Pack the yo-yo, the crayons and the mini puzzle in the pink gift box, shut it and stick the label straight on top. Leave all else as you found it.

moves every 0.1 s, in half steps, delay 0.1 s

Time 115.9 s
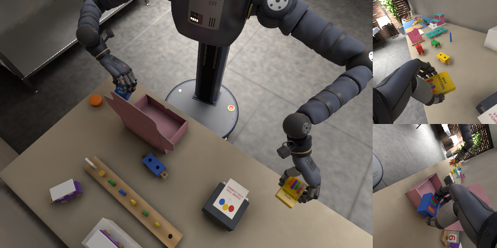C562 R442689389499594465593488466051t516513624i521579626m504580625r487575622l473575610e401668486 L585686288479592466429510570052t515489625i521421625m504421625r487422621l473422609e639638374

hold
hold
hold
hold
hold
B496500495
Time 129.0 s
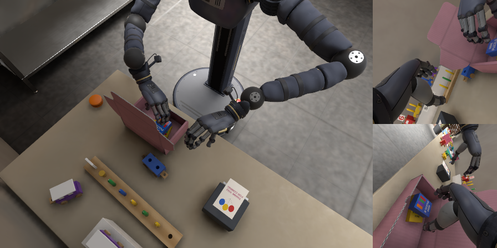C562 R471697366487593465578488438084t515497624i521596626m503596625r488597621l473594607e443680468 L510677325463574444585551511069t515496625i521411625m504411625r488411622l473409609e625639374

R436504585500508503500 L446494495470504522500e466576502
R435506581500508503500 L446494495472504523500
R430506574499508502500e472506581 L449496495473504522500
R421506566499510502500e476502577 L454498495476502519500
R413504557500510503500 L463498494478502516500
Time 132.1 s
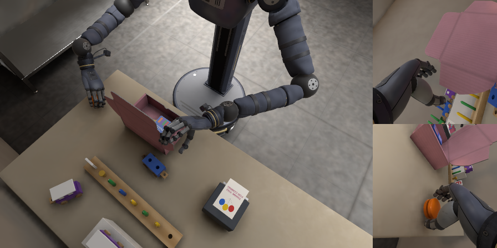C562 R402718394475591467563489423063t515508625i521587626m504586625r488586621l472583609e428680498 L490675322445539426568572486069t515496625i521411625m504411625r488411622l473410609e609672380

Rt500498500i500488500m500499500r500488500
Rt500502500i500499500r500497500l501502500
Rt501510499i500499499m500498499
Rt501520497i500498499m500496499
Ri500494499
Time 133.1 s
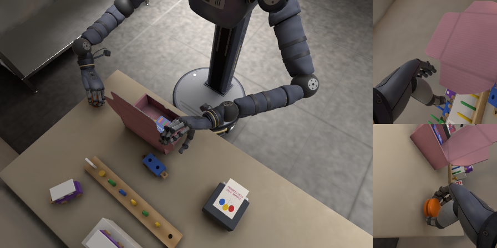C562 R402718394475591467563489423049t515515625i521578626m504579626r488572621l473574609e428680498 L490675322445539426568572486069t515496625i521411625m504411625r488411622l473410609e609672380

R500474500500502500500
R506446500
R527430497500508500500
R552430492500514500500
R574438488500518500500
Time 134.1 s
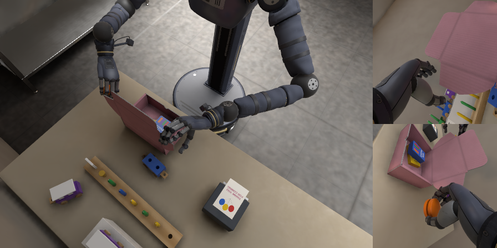C562 R426695390467591474544490411049t516515624i521577626m504579626r488571621l473574609e430682497 L490674322445539426568572486069t515496625i521411625m504411625r488411622l473410609e609672380

R589478456500526500500
R586488447500526500500
R582494442500524500500
R577504442500522500500t499518497e540492426
R552522452500516500500e525492453
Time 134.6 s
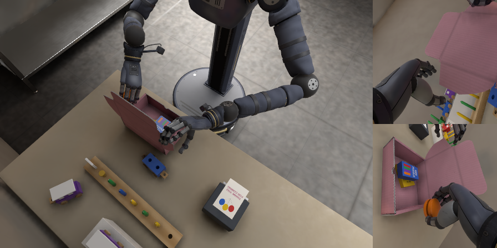C562 R449690378462591482522490403049t516515624i521577626m504579626r488571621l473574609e442685477 L490675322445539426568572486069t515496625i521411625m504411625r488411622l473410609e609672380

R520534467500508500500e518500479
R503528484e512506495
Re503504500
hold
R502498501
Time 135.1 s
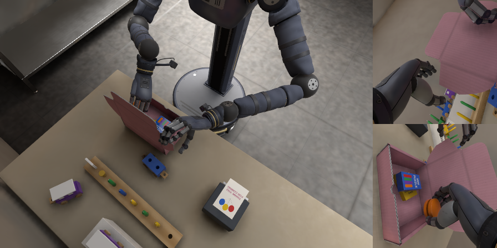C562 R456696371461591485514490401049t515515624i521577626m504579626r488571621l473574609e447685471 L490675322445539426568572486069t515496625i521411625m504411625r488411622l473410609e609672380

hold
R500500500
R498508499498502506500
R500522497494502513500
R501544496494500516500
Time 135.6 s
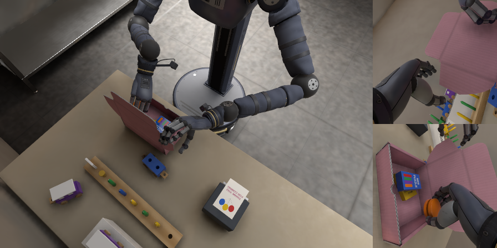C562 R456696371458590484514489402049t515515624i521577626m504579626r488571621l473574609e447685471 L490675322445539426568572486069t515496625i521411625m504411625r488411622l473410609e609672380

R500564497495500512500
R498574499498500506500
R500572500
R500558500
R500538500
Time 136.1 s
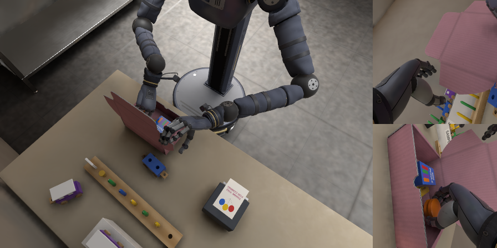C562 R456714370452586482515488402049t515515624i521577626m504579626r488571621l473574609e450691476 L490675322445539426568572486069t515496625i521411625m504411625r488411622l473410609e609672380

R502520501
R502508501
hold
hold
Rt501509499i500496499m500495499
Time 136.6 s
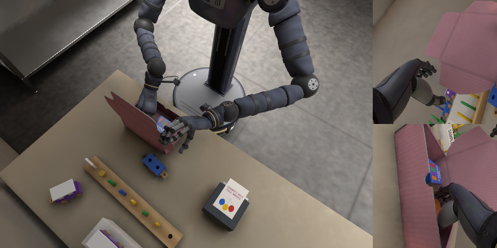C562 R456717370452586482515487402048t514515624i521577626m504579626r488571621l473574609e451692477 L490675322445539426568572486069t515496625i521411625m504411625r488411622l473410609e609672380

Rt501500500i500499500m500499500
Rt500499500i500502500m500501500r500502500l500502500
Rt500498500i500503500m500503500r500503500l500503500
Rt500497500i500504500m500504500r500505500l500505500
Rt500493500i500508500m500508500r500512500l500512500
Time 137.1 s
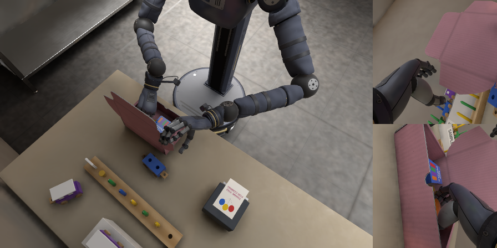C562 R456717370452586482515487402054t514512624i521580626m504582626r488574622l473576609e451692477 L490675322445539426568572486069t515496625i521411625m504411625r488411622l473410609e609672380

Rt501493500m500506499r500513500l501510501
Rt501496500m500503499
Rr500505500
Rl499502499
Rl499503499
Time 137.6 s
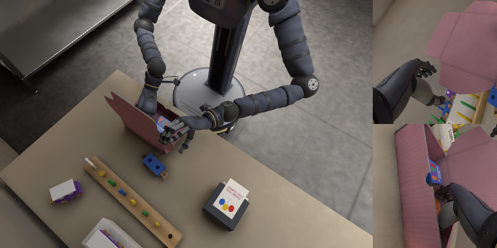C562 R456718370452586482515487402066t515506624i521587626m503588625r488587622l474587610e451692478 L490675322445539426568572486069t515496625i521411625m504411625r488411622l473410609e609672380

hold
hold
R500470500t500492500i500509500m501508500r500509500l500507497
R500438500t500484499i500515500m501517500r500515500l500512495
R500414500497500500500t500483498i500514499m500517500r500517500l500512494e479474479
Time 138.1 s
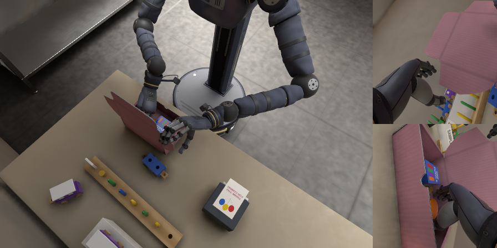C562 R456713370452586482515487402075t515502625i521592626m504592625r488593622l472593607e451692477 L490675322445539426568572486069t515496625i521411625m504411625r488411622l473410609e609672380

R500408500494502500500i500509499m500511500l500508496
R503414497484506500500t499493499i500504499
R508430497474508496500l499503498
R511446496467510495500t500499500r500501499
R511458496466510497500t500501501r500501500
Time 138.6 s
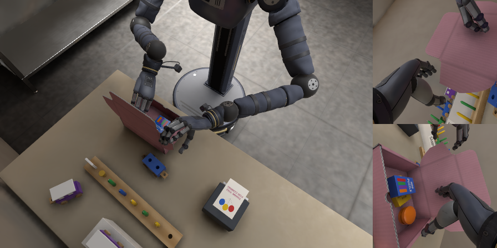C562 R457692369453583471510473404096t515486622i521605625m504606625r488606622l473602603e449688474 L490675322445539426568572486069t515496625i521411625m504411625r488411622l473410609e609672380

R512464495466510497500
R511466494466510497500
R511466494466510497500
R510466495466510497500
R511466496466510497500
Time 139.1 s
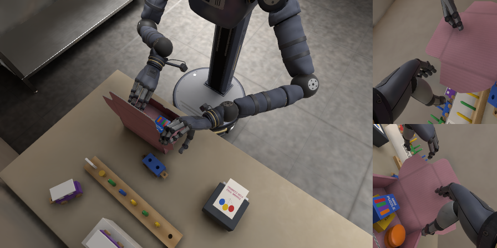C562 R460682367452573451500444417096t515488623i521604625m504606625r488607622l473601604e455694478 L490675322445539426568572486069t515496625i521411625m504411625r488411622l473410609e609672380

R512468495466510497500
R512468492466510497500e536516505
R512468492466510497500e524508500
R511468494466512497500e517504496
R509466492466512497500e523504491
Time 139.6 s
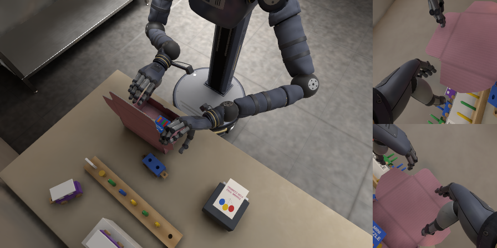C562 R463672364449556435491421439096t515488623i521604625m504606625r488607622l473601604e464698480 L491675322445539426568572486069t515496625i521411625m504411625r488411622l473410609e609672380

R508466488466510497500
R504470483466510497500
R495474469467510495500e503486469
R483478456470508495500e471468454
R470488450480506499500e460462452
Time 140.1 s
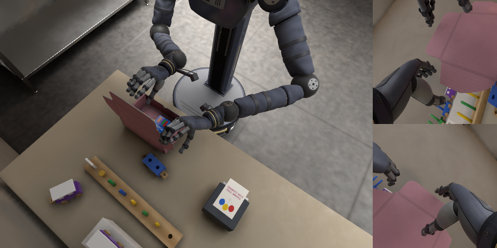C562 R464663358444536425483407468096t515488623i521604625m504606625r488607622l473601604e470698475 L491674322445539426568572486069t515496625i521411625m504411625r488411622l473410609e609672380

R466498454490504499500e475470462
R478500473e489484480
hold
hold
hold
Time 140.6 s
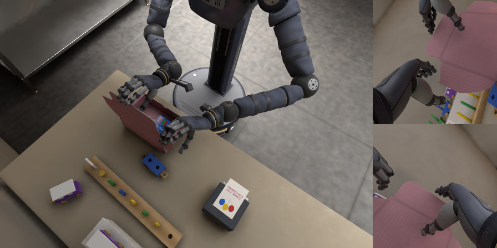C562 R459662351443531424481405475096t515488623i521604625m504606625r488607622l473601604e464692467 L490675322445539426568572486069t515496625i521411625m504411625r488411622l473410609e609672380

hold
hold
R500500500
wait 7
R492514493
R485530490500498500500
R490532496496498502500
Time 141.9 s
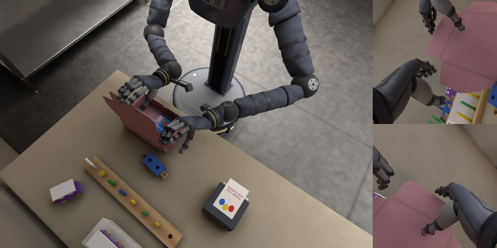C562 R458663350443531424481405475096t515488623i521604625m504606625r488607622l473601604e464692467 L491675322445539426568572486069t515496625i521411625m504411625r488411622l473410609e609672380

R502526507492500506500
R513526519491500508500
R517528526491500508500l500502499
R522532532491500508500i499494503l499503499
R524538534492500506500i499491504l499503499
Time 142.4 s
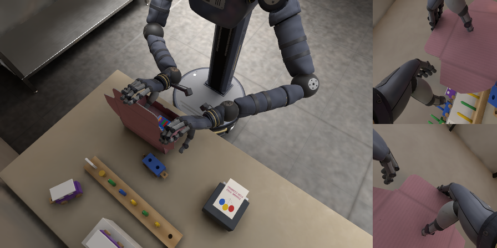C562 R460668353442522421487402483096t515488623i522612621m504606625r488607622l473603603e463694470 L491674322444539426568572486069t515496625i521411625m504411625r488411622l473410609e609672380

R522546532496500505500i499488505
R518554529i499485506r500498500
R513564522505502497500i500482507l500499501 L497502497500500500500
R508570515511502494500i500479508r500495501
R506560511518500489500i500482506r500498500l500499501
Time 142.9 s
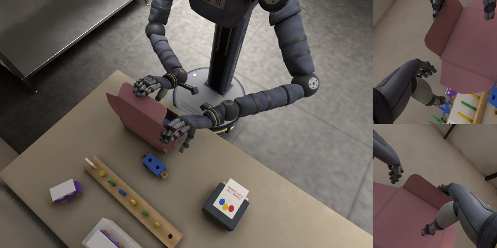C562 R466676362442516420490401487096t515487623i521612622m504606625r488608621l472606601e465698477 L491674323444538426568572486069t515496625i521411625m504411625r488411622l473410609e609672380

R506550511523500483500r499500500
R503538508524500481500r500501500 L502498501
R502530501524500481500i499494502
R498520499516500488500i499495501
Ri499495501
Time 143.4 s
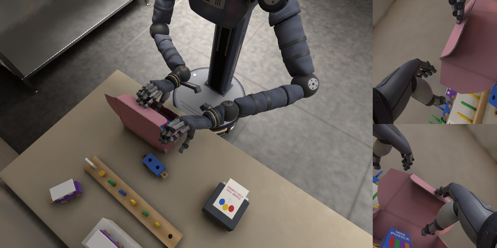C562 R468688364445537425478407470096t515488623i521601626m504606625r487607621l472605602e469701482 L491674322444538426568572486069t515496625i521411625m504411625r488411622l473410609e609672380

Ri500498501
Ri500501500
Ri500503499
Ri500503499
Ri501502499
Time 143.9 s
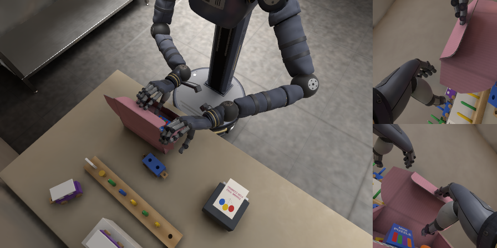C562 R468689364446540426476408468096t515488623i521601626m504606625r488607621l472605602e470702483 L491674322444539426568572486069t515496625i521411625m504411625r488411622l473410609e609672380

Ri501502499
Ri501503499
hold
Ri500503499
R503494508t500514502i500493500m500492500r500492500l500494503
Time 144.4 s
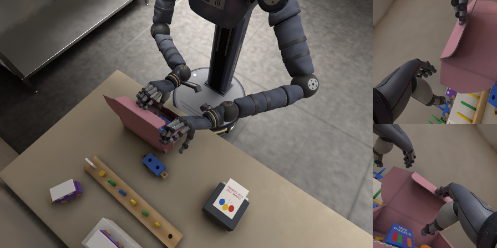C562 R468689364446540426476408468096t515488623i521604625m504607625r488607621l472605602e470702483 L491674322444539426568572486069t515496625i521411625m504411625r488411622l473410609e609672380

R518480529t500517502i500488501m500487500r500488500l501491505e501504517
R525462548t500510501i500493501m500499500r500495500l500496502e502508528
R518444561t500503501i500502500m500503500e500510537
R498434557506500502500t500508500i500498501m500498500r500498500l500499501e487506534
R470432540515496507500t500511500i500495501m500493500r500493500l500495502e463496521
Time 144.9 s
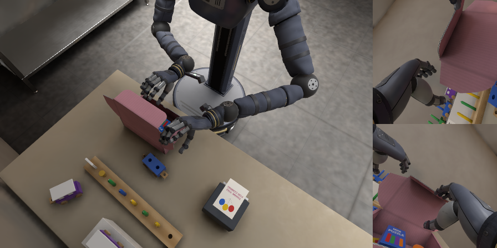C562 R472682373446541426475409467084t515501625i521598625m504603625r488599622l472599605e470703488 L491674322444539426568572486069t515496625i521411625m504411625r488411622l473410609e609672380

R446442519524492513500t500499499i500498500m500498500r500498500l500502499e440484508
R432454502527488515500t500497499i500498499m500495500r500495500l500498501e423472497
R427464489528488516500m500495500r500496500l500496502e414460492
R425474485528486519500t500499500i500497500m500495500
R420484486526486522500i500496500m500495500l500498501
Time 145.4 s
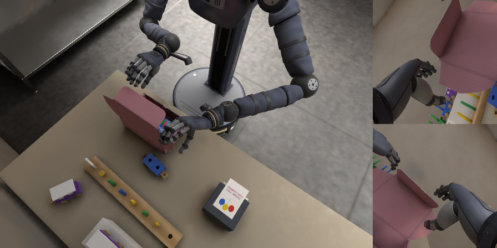C562 R458668377446549432489415448075t515504624i521594625m504595625r488592622l472596607e454698490 L490674322444539426568572486069t515496625i521411625m504411625r488411622l473410609e609672380

R412500485520484526500t500505501m500499500l500498501
R408516486513482527500t500501500i500498500m500498500
R408530486505480528500t500499500i500499500m500498500
R415538487499482528500
R428536491497484524500
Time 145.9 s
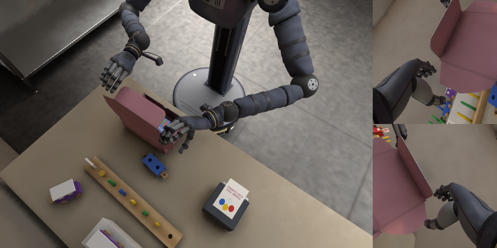C562 R435669373444547431517425436069t515506624i521590625m504591625r488590622l472591608e432684496 L490674322444539426568572486069t515496625i521411625m504411625r488411622l473410609e609672380

R450528494498488517500
R477514496
R496504499
hold
hold
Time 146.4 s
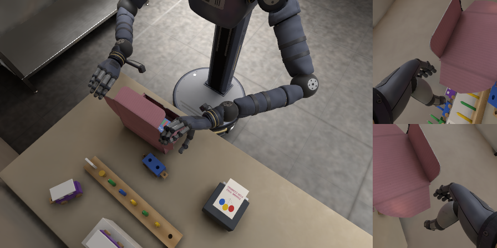C562 R423675371445538426532428439070t515504624i521590625m504589625r488590622l472591609e431684501 L490675322444539426568572486069t515496625i521411625m504411625r488411622l473410609e609672380

R500500476502500501500e497492476 L475498492500498500500
R498498453502498501500e500490455 L454498489
R507498456e506496460 L456500496500498500500
R520502477e508504478 L474502512
R527498497e507506492 L490498523
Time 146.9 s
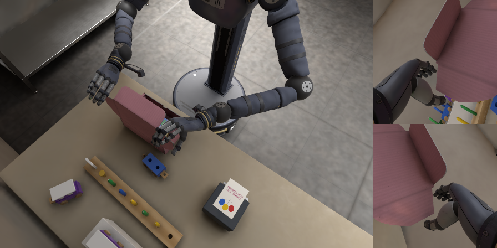C562 R424675364445539426533429438070t515504624i521590625m504589625r488590622l472591609e432683494 L483674321445539426568572487069t515496625i521411625m504411625r488411622l473410609e603672377

R525496508e506506502 L499498528
R528498514t502502500e505506510 L504500532
R532502518e505508512 L508502536t504497500
R543500521498500499500t505505501e507512514 L507502546t505495501
R554500520t507506501e512514511 L505500555t507493501
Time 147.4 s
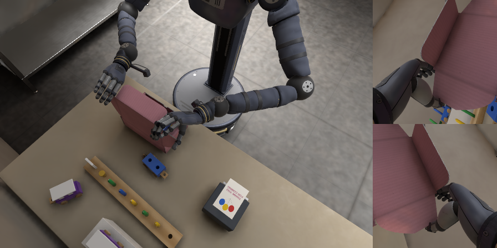C562 R430675366445539426533429438074t510500623i521590625m504589625r488590622l472591609e433684495 L484674327446538425569571487074t510500623i521411625m504411625r488411622l473410609e605671377

R559500512t508507501 L493500560t508493501
R558500500t508508501 L484502555t508492501
R550502491501500496500t507507501 L476504546506500500500t506493501
R543502487504496493500 L476502537508502499500
R532504491507492485500i501498500 L484504528515508498500
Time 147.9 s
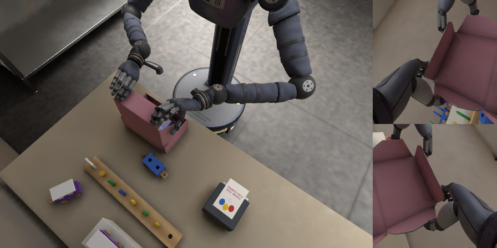C562 R443674369446539426533428438071t516504624i520591625m504589625r488590622l472591609e436687495 L482674340446539426569572488069t516495624i520410625m504411625r488411622l473410609e605672378

R524506503507488482500t502504501i501497500 L495504524518514497500
R526512522497482492500t501504501 L512512532507518504500t502498500i501502500
R529520536487478502500 L524520539494522513500e539542547
R526524534486482507500t500503500i502497501 L525522538489520512500t501498500e533556560
R520520523491486508500t500502500i502496501 L516518527491516508500t501498500i501502500
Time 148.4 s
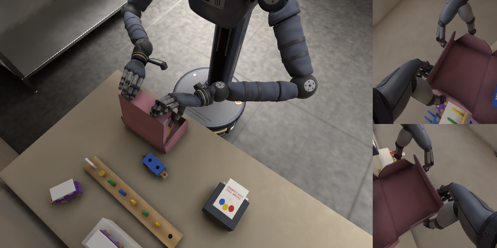C562 R450676372458542419535425443069t517506625i520591625m504589625r488590622l472591609e436688499 L482676348436541436565575484069t517495625i520410625m504411625r488411622l473410609e609673381

R515520516492488506500 L510516519492512506500i501503500
R512520516493490505500t500502500i501496500m500499500r500494500l500495501 L506518518493510505500t501498500e471606618
R516524522492488506500t500505500i500495500m500498500 L515526519492510503500e438626666
R522532527488482511500t501505500 L527540524486516507500i501501501e427604672
R522544532488478514500r500498500 L532548528484520510500e442560630
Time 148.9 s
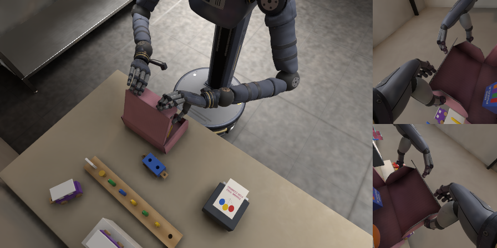C562 R455680377465531412545423455068t515506625i520590625m504589625r488586622l473587610e447697508 L485680354426532441557576470069t516495624i521411625m504411625r488411622l473410609e605697408

R519548530490480515500t502506500i501495500m500498500r500498500l500498500 L526548525484520510500t501498500e463530579
R514540520489486512500 L518538516486514507500i501504500
R506524508495492506500t503504500r500498500 L508522507492508503500i501504500
R502512501t503502500i501496501e517504499 L502510501497502500500i501504500
Rt502500500i500497501e507502498
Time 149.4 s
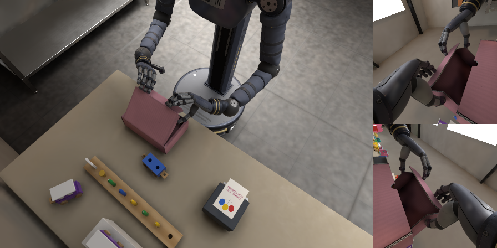C562 R460688383476519405559425470064t515508625i520589625m504586625r488583622l473584610e470707512 L491688360416519449546575453070t516496624i522410625m504411625r488411622l473410609e595706428

Ri500497500 Lt500498501i500504501
Rt501499500m499500500
Ri501498500
Rt501499500m500501500 Lt501499500i500501500
Lt501493500i499502500m500502500r500505500l500504500
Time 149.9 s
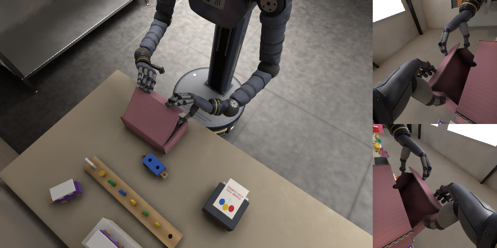C562 R460689383477520405559425470066t515506625i520589625m504586625r488582622l473584610e471707512 L491689360416519449546575453070t515496625i522411626m504411625r488411622l473410609e595706428

hold
Rt501500500i500498500 Lr500504500
Li500504500m500502500r500502500l499500499
Lt500495500l499498499
Lm500502500r500502500l499498498
